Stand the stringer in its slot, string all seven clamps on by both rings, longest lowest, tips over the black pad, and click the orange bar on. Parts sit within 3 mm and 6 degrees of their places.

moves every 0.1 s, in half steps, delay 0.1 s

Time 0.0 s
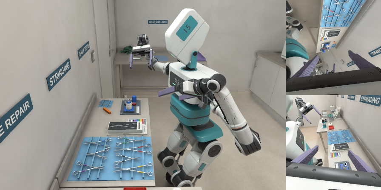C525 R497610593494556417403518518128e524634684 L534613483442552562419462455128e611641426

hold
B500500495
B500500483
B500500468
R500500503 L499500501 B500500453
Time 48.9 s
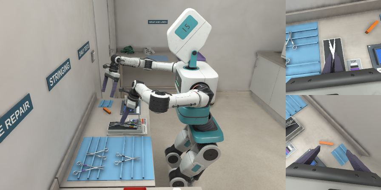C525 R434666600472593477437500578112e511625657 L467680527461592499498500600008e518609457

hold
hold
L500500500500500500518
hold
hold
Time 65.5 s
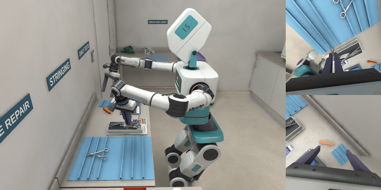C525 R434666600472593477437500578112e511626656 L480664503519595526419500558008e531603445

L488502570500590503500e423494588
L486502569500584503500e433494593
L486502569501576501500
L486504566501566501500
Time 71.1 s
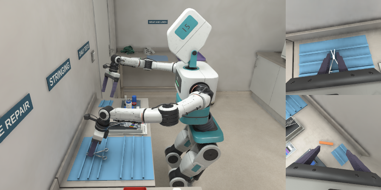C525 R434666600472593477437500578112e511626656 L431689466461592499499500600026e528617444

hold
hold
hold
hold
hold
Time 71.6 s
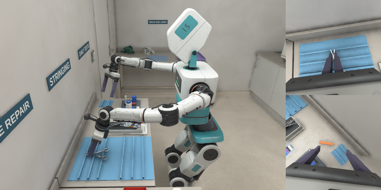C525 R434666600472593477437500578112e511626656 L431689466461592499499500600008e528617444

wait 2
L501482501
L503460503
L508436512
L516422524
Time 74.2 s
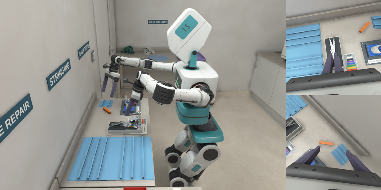C525 R434666600472593477437500578112e511626656 L475666527462592499499500600008e523597456

L500526500
L500534500501500501500
L500538500
L500536500
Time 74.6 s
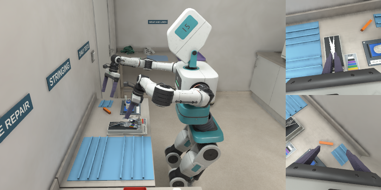C525 R434666600472593477437500578112e511626657 L475673527461592500499500600008e522600456

L500528500
L500518500
hold
L500502500
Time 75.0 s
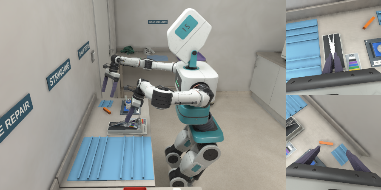C525 R434666600472593477437500578112e511626657 L475678527461592500499500600008e521602456

hold
hold
L500500500500500500518
hold
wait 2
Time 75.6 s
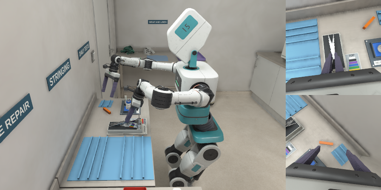C525 R434666600472593477437500578112e511626656 L475678527461592500499500600026e521602456

hold
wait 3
L500480497
L498458491
L492444467
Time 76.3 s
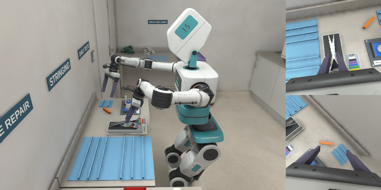C525 R434666600472593477437500578112e511626656 L475675527461592500499500600026e522601455

R500498497 L485444435e546484453
R500494479 L480460405e560498438
R500494457 L476478390
R498518440 L474492381
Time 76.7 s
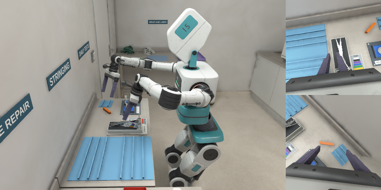C525 R434665597472593477437501578112e510625654 L471665511461592500500500600026e534601442

R498548435 L474496384
R500576452 L476500392
R500588476 L478500404
R499578490 L483500427
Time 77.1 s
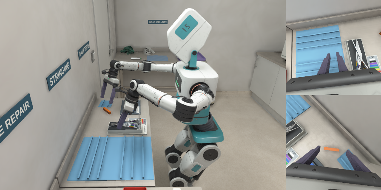C525 R434677586473594478437500578112e508632649 L466664486461592501500499600026e546607432

R500554497 L489500451
R500526500 L496500474
R499508501
R500500500
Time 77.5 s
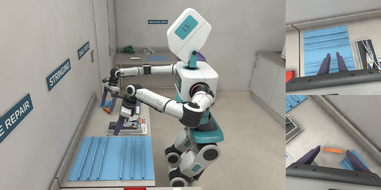C525 R434687585472593477437500578112e509635649 L464664477461592500500500600026e549609431

L499500501
R500500500
R500510500
R500520500500498500500
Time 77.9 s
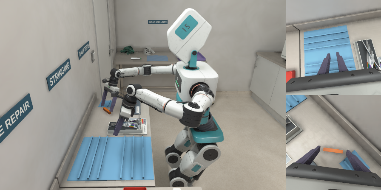C525 R434687585472593477437500578112e509636649 L464664477461592500499500600026e549609431

R500522500
R500520500
hold
R501504501
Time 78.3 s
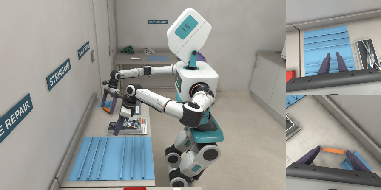C525 R434692585473593477436500577112e509637649 L464664477461592500499500600026e549609431

hold
R500500500500500500460
R500500500500500500460
R500500500500500500460
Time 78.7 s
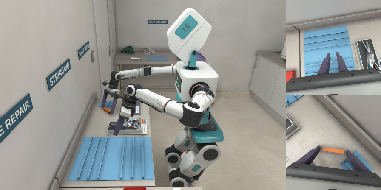C525 R434692585473593477437500577111e509638649 L464664477461592500499500600026e549609431

R500500500500500500460
R500500500500500500490
R500500500500500500490
R500500500500500500490
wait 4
R500480500500502500500
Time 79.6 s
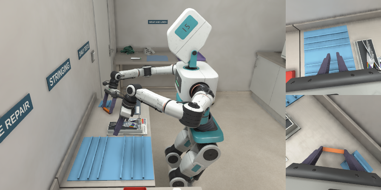C525 R434692585473593477437500577089e509638649 L464664477461592500499500600026e549609431

R501458499500504500500
R507434493500508500500
R515420484500512500500
R531414469500516500500
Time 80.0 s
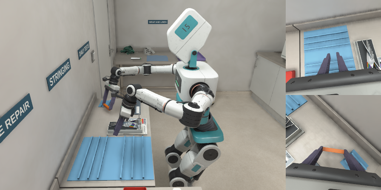C525 R435679584471593479441500581089e508632649 L464664477461592500499500600026e549609431

R548418454501518499500
R561434440501520499500
R570452432500520500500
R575468428500522500500
